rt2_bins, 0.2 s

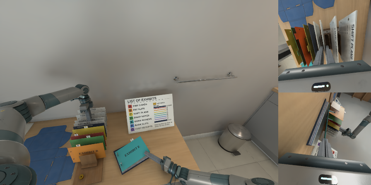R 497 118 64, 21 97 -9, -15 13 98, 1. L 523 580 177, -18 -11 -98, 84 50 -21, 13. Base. Camera 138 34 852, 75 29 -59, 36 -93 0

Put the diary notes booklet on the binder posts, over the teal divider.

0 128 128 128 128 128 128 229 128 128 128 128 128 128 255 128 128 128
